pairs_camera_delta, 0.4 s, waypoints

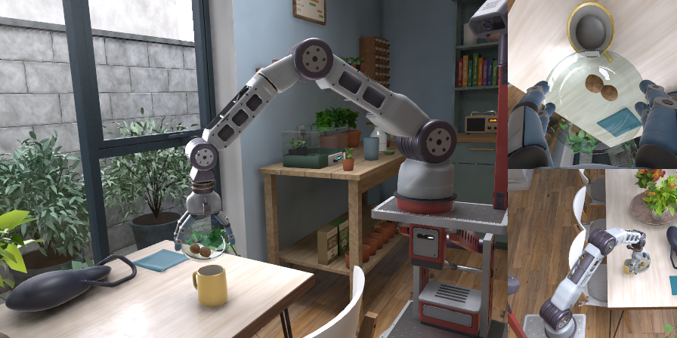R -136 201 1129, 1 96 29, -97 8 -25, 126, tips 19 -71 147, 18 77 144, -18 76 143, -18 -69 146. Camera 513, -5 -99 -16

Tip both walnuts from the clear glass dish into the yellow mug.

position x=+0 y=-1 z=-2 rotation rx=+0.6 ry=-1.6 rz=-0.3 grip=-9 thumb thumb_x=-2 thumb_y=+32 thumb_z=+5 index index_x=+2 index_y=-44 index_z=+7 middle middle_x=+2 middle_y=-32 middle_z=+7 ring ring_x=+2 ring_y=+36 ring_z=+5
